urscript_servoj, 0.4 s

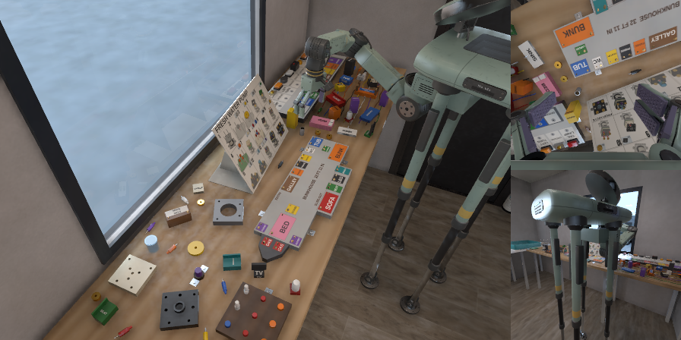R joints 5 112 -67 103 -62 105 -74, 487 342 1013, 0 0 -100, 0 100 0, 120. Torso joints 581. Base. Camera -238 1323 1814, 53 -50 -69, -69 -72 0
servoj([0.0886, 1.9632, -1.1754, 1.8016, -1.0811, 1.8323, -1.2834])
rq_move(0)
set_torso([0.581])
set_base([0.000, 0.000, 0.0000])

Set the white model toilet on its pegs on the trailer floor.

servoj([0.1333, 1.9580, -1.1625, 1.8329, -1.0743, 1.8300, -1.2594])
rq_move(85)
set_base([0.000, 0.000, -0.0002])
